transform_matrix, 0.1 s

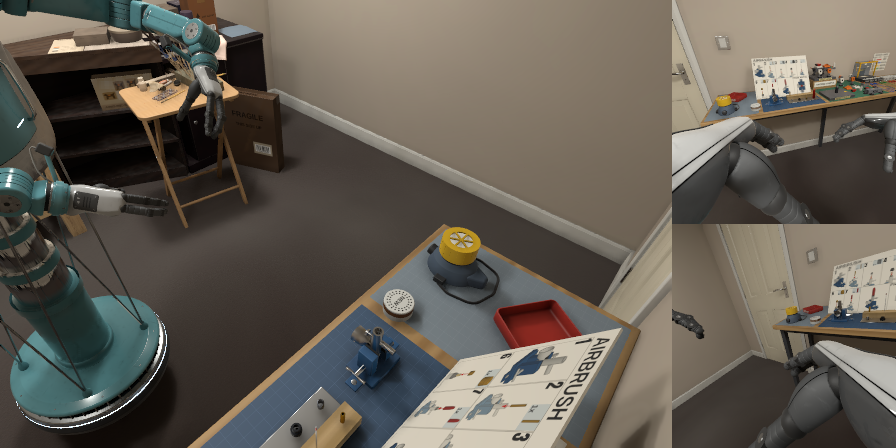R 392 -53 114, 33 75 -57, 91 -41 0, 96, tips 15 -12 123, 21 106 124, 4 106 125. L 481 132 198, -39 -47 -79, -77 64 0, 96, tips 15 12 123, 21 -106 124, 4 -106 125. Base. Camera 792 -748 656, 3 75 -66, 100 -2 2
right matrix: 0.236 0.913 0.332 0.392 0.524 -0.407 0.748 -0.053 0.818 -0.002 -0.575 0.114; gripper: 0.096; thumb: 0.015 -0.012 0.123; index: 0.021 0.106 0.124; middle: 0.004 0.106 0.125
left matrix: -0.506 -0.767 -0.394 0.481 -0.605 0.641 -0.472 0.132 0.614 -0.001 -0.789 0.198; gripper: 0.096; thumb: 0.015 0.012 0.123; index: 0.021 -0.106 0.124; middle: 0.004 -0.106 0.125
base: 0.000 0.000 0.000

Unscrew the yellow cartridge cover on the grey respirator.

right matrix: 0.235 0.914 0.332 0.392 0.524 -0.407 0.748 -0.054 0.818 -0.002 -0.575 0.114
left matrix: -0.505 -0.769 -0.393 0.481 -0.606 0.640 -0.473 0.132 0.615 -0.001 -0.789 0.198
base: 0.001 0.002 -0.003
